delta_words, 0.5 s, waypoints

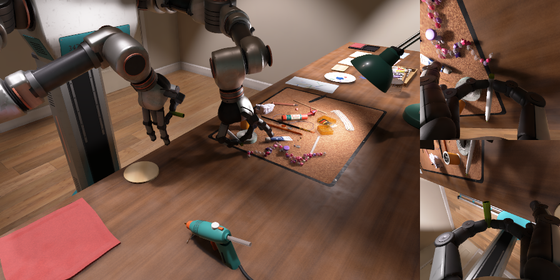R -110 368 745, 28 82 49, -40 57 -72, 3, tips 0 -13 128, 23 78 145, 0 8 130, -23 77 145. L 77 450 723, 17 98 8, -89 19 -42, 4, tips 0 13 128, 23 -88 139, 0 -8 130, -23 -88 139. Camera 475, -1 52 86, 100 2 0

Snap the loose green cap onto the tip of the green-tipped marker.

R right 0 close 3t500514491i500500500m500479485r500500500 L left 7 up 64 near 19 tipnear 4 ccw 10 tipleft 7 close 4t500487492i500511506m500522484r500511506
